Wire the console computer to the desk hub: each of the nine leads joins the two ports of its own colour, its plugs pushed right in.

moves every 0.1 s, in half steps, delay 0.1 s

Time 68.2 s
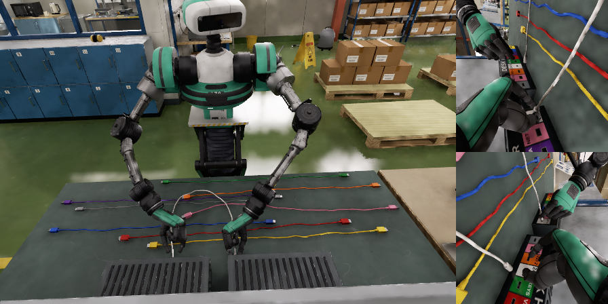C536 R449682367500571430600500501012t515528624i515566626m506544574r490541566l479539559e391631473 L499686364501573432600500501000t516464624i516443625m507455563r490457556l478458551e570615454

Lt501480492i503520492
L502500493
Lt501481493
L501498492
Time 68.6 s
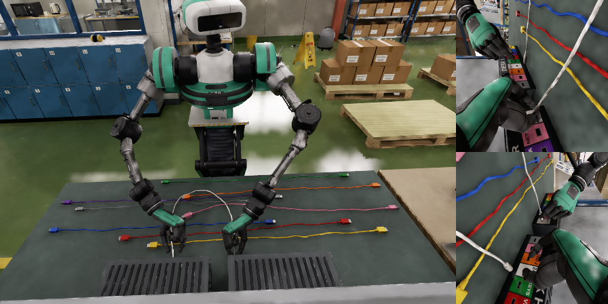C536 R449682367500571429600500501012t515528624i515566626m506544574r490541566l479539559e391631473 L499686364501573432600500501000t516463624i516443626m507455563r490457556l478458551e570615454

hold
L504496492
hold
hold
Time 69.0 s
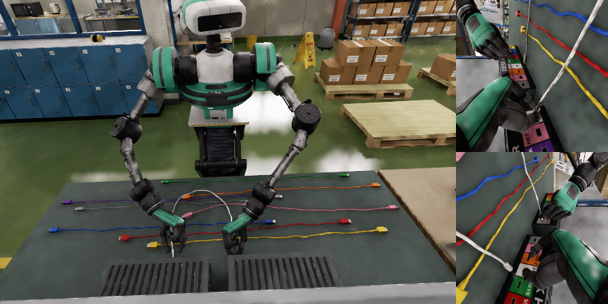C536 R449682367500571429600500501012t515528624i515566626m506544574r490541566l479539559e391631473 L499686364501573432600500501000t516463624i516443626m507455563r490457556l478458551e570615454

L504498492500500497500
L505498491500502497500t502472487i506529486
L507498489499504496500t503467483i507534481
L508498488t502466483
